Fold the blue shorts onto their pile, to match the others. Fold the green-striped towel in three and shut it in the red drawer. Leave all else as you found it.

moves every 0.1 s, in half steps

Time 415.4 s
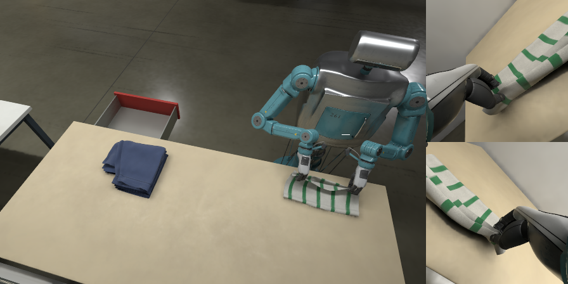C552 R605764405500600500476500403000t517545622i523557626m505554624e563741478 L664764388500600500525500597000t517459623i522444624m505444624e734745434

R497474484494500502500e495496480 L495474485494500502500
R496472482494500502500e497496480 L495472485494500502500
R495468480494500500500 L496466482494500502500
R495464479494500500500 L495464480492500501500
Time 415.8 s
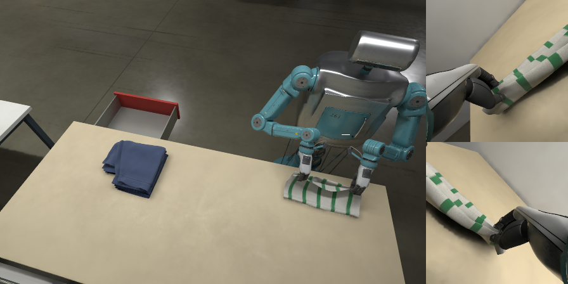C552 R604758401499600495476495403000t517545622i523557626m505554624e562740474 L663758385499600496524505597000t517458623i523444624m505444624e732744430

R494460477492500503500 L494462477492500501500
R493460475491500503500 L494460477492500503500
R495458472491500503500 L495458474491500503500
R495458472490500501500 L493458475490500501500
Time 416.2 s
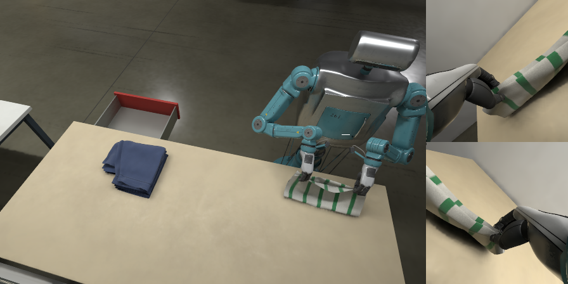C552 R603749395497599489476489404000t517545622i523557626m505554624e563739468 L662749379497599489524511596000t517458622i523444624m505444624e729743425

R493458473490500501500 L493458475490500501500
R493460473491500503500 L493460475491500503500
R493462475491500503500 L496462476491500503500
R494464477490500501500 L496464476490500501500
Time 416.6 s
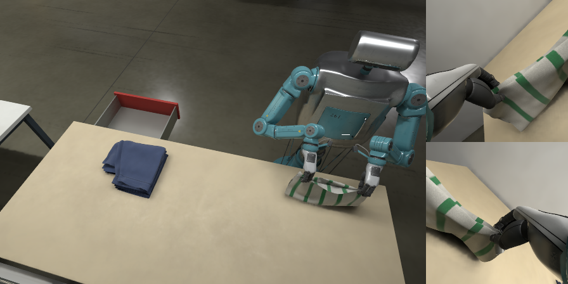C552 R601741389495598482476482405000t517545622i523557626m505554624e563737462 L661741374495598482524518595000t517458622i523444624m505444624e726741420

R494468477490500501500 L495468479490500501500
R495470479492500503500 L493470481492500503500
R496474482492500503500 L495474485492500503500t502474487
R497480486494500502500 L497480486494500502500
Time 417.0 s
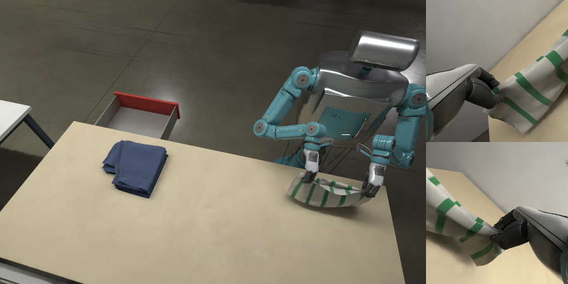C552 R600734385494597476477476406000t517545622i523557626m505554624e563736458 L659734370494597476524524594000t517458622i523444624m505444624e724739417

R499488492 L499488492496500501500e500492489
R499496496 Le504494492
hold
hold
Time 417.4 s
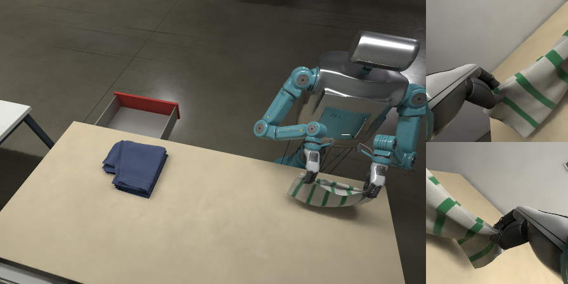C552 R600733383493597475477474406000t517545622i523557626m505554624e563735457 L659733368494597475524526594000t517458622i523443624m505444624e724738415

hold
hold
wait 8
B499499500
B497496500
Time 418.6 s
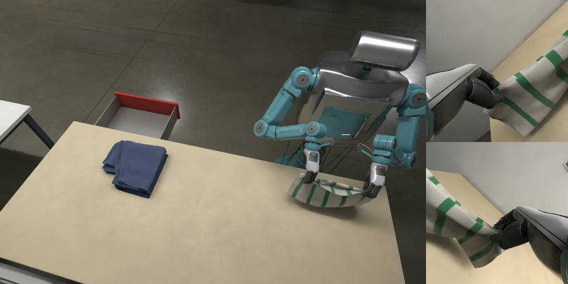C552 R600733384493597475477474406000t517545622i523557626m505554624e563735457 L659733369494597475524526594000t517458622i523443624m505444624e724738415

B493490500
B488483500
B483477500
B479472500
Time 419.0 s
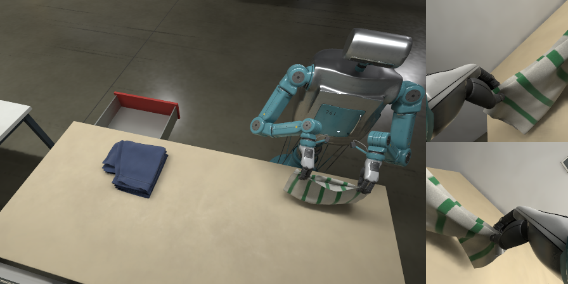C552 R595733390493597475477474406000t517545622i523557626m505554624e558735463 L654733375493597475524526594000t517458622i523443624m505444624e719738422

B476467500
B473462501
B469458501
B466454500
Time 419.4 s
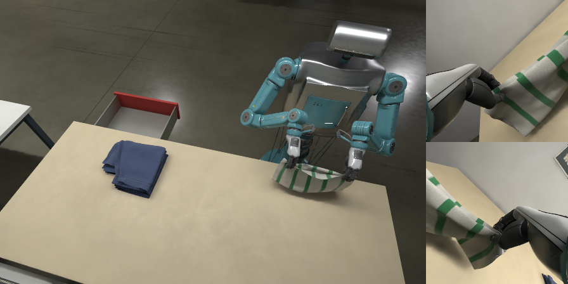C552 R582733405493597475477474406000t517545622i523557626m505554624e545735478 L641733390494597475523526594000t517458622i523443624m505444624e706738437

B464451500
B462448500
B460445500
B458443501
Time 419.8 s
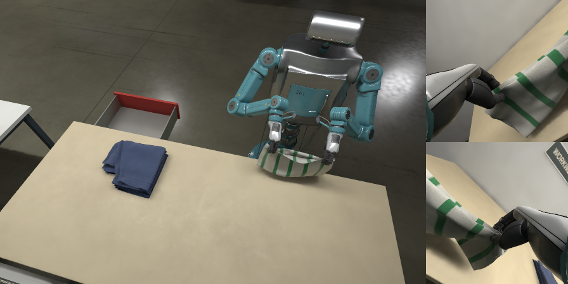C552 R564733427493597475477474406000t517545622i523557626m505554624e527735500 L624733412494597475524526594000t517458622i523443624m505444624e689738459

B458442501
B458442500
B458443500
B459444501
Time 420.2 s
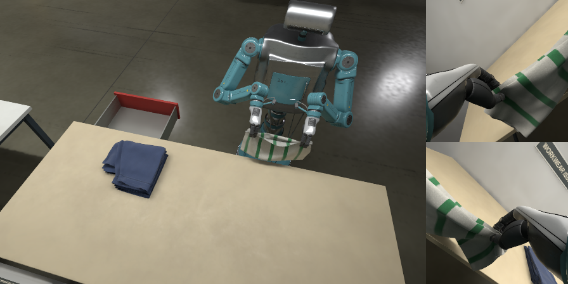C552 R544733451494597475477474406000t517545622i523557626m505554624e507735524 L604733436494597475523526594000t517458622i523443624m505444624e669738483

B460445501
B461447500
B463450500
L500500500 B466453500
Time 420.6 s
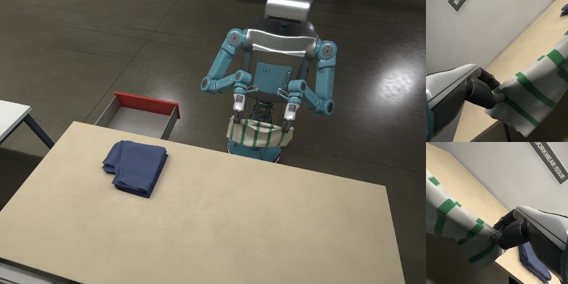C552 R526733473494597475477474406000t517545622i523557626m505554624e489735546 L585733458494597475523526594000t517458622i523443624m505444624e650738505

B469457500
B472462500
B475467501
B479471501
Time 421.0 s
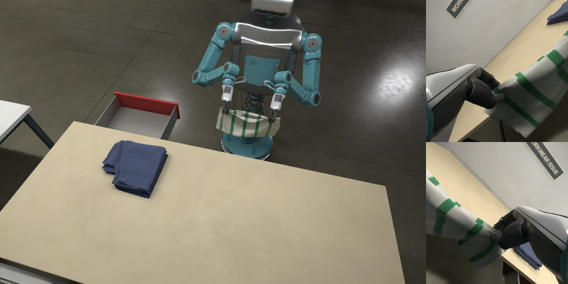C552 R512733489494597475477474406000t517545622i523557626m505554624e475735562 L572733475494597475523526594000t517458622i523443624m505444624e637738522

B483476500
B487483500
B492489500
B496495500
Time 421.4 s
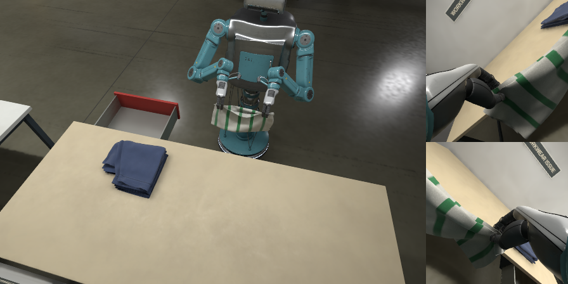C552 R506733497494597475478474406000t517545622i523557626m505554624e469735570 L565733483494597475523526594000t517458622i523443624m505444624e630738529

B499496500
B500493500
B500487500
B499480500
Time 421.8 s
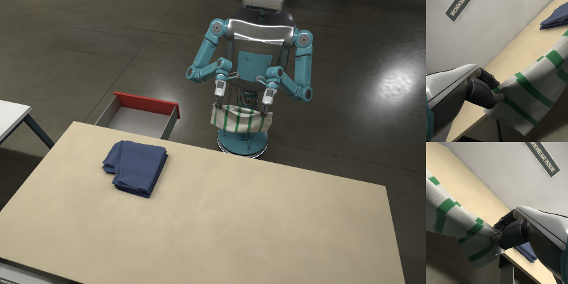C552 R503733498493597475478474406000t517545622i523557626m505554624e466735571 L563733483494597475523526594000t517458622i523443624m505444624e627738530

B499473499
B499466499
B499461500
B498456500
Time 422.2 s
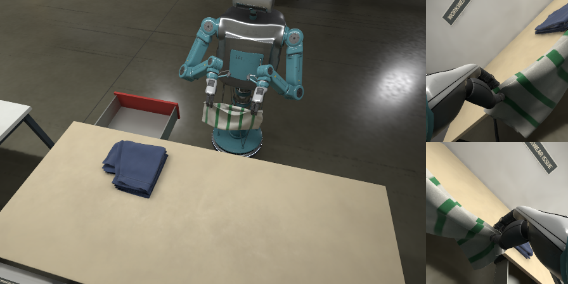C552 R490733502493597475477474406000t517545622i523557626m505554624e453735575 L549733487494597475523526594000t517458622i523443624m505444624e614738534

B498451499
B498446499
B499442500
B499439500
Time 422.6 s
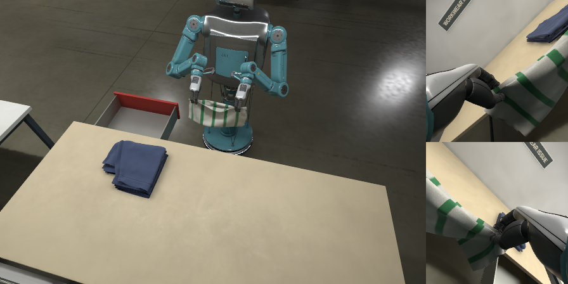C552 R470733507493597475477474406000t517545622i523557626m505554624e430735581 L530733493494597475523526594000t517458622i523443624m505444624e591738540

B498436499
B497433499
B498430499
B498428499
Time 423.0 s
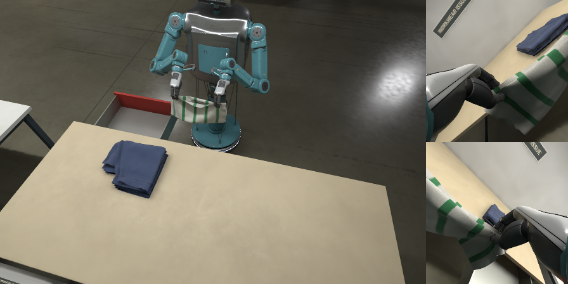C552 R439733517493597475477474406000t517545622i523557626m505554624e402735590 L498733502494597475524526594000t517458622i523443624m505444624e563738548

B498428499
B498428499
B498427499
B498428499
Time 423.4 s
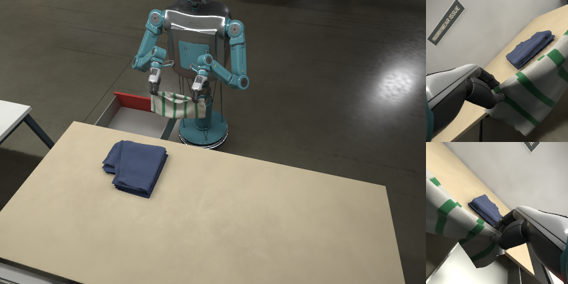C552 R412733524493597475477474406000t517545622i523557626m505554624e371735599 L471733509493597475524526594000t517458622i523443624m505444624e532738557

B498430500
B498432500
B498434499
B498437499
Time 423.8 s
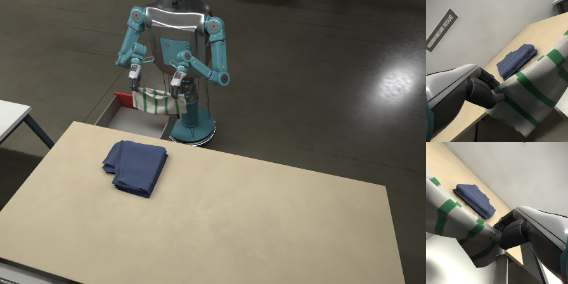C552 R379733534493597475477474406000t517545622i523557626m505554624e342735607 L438733519493597475524526594000t517458622i523443624m505444624e503738565

B498441499
B498445499
B498449500
B499454500
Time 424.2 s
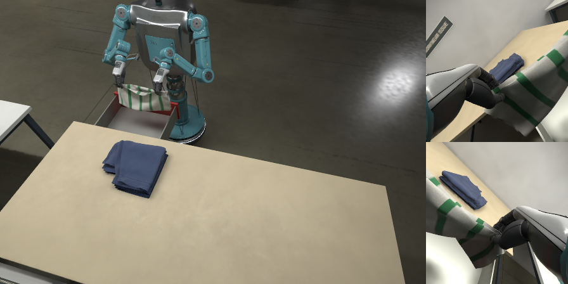C552 R355733541493597475476474406000t517545622i523557626m505554624e319735614 L414733526493597475524526593000t517458622i523443624m505444624e480738572

B499460499
B499466499
B499471500
B499477500
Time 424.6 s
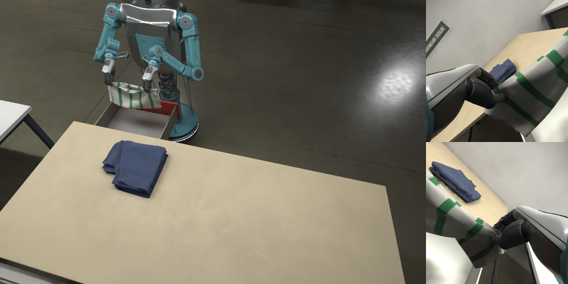C552 R340733545493597475476474406000t517545622i523557626m505554624e304735619 L399733530493597475524526593000t517458622i523443624m505444624e464738576

B500484500
B500490500
hold
hold
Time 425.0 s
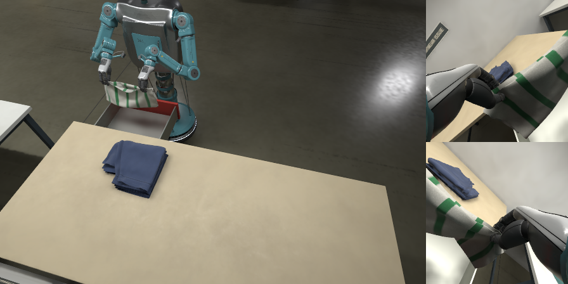C552 R335733547493597475476474406000t517545622i523557626m505554624e299735620 L394733531493597475524526593000t517458622i523443624m505444624e460738577

hold
hold
hold
hold
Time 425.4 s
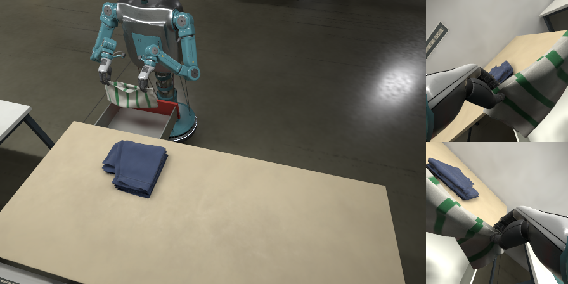C552 R335733547493597475476474406000t517545622i523557626m505554624e299735620 L394733531493597475524526593000t517458622i523443624m505444624e460738577

hold
hold
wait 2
R497508491498500501500 L500508489
R493516479 L501516478498500501500
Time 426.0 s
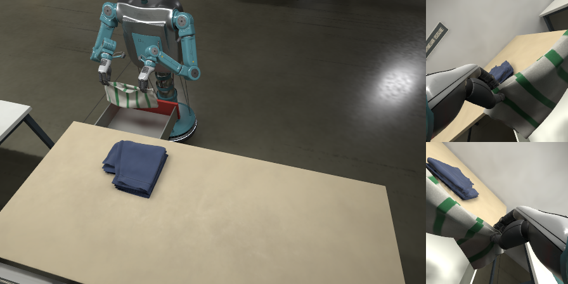C552 R335734545493596475476474406000t517545622i523557626m505554624e299735621 L394734530493597475524526593000t517458622i523443624m505444624e460738577

R492522471496500499500 L498522471496500501500
R492526467496500499500 L495524468496498501500
R494530464494500502500 L494528464494500502500
R493532462494500502500 L493532462494500502500
